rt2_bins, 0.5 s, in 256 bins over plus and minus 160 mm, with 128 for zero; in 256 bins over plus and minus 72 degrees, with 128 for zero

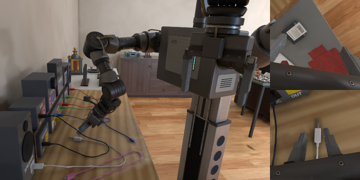R 539 -187 56, 60 -29 -74, -43 -90 0, 34. L 414 398 413, 0 0 -100, -34 94 0, 110. Base. Camera 768 669 534, -49 -82 -29, -86 50 6

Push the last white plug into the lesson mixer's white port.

0 134 125 99 127 128 128 177 128 128 128 128 128 128 0 128 128 128
